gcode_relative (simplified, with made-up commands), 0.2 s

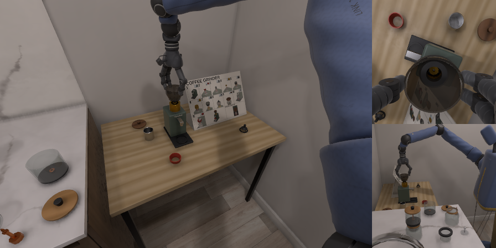R 866 -192 295, 0 0 -100, 91 42 0, 80, tips 0 -53 176, 15 49 178, -15 50 178. Base. Head -17 37. Camera 140 -30 635, 76 -24 -61, -30 -96 0

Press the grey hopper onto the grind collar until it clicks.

G91 G1 X0.2 Y-0.8 Z-0.7 A0.0 B0.0 C0.0 S65.1
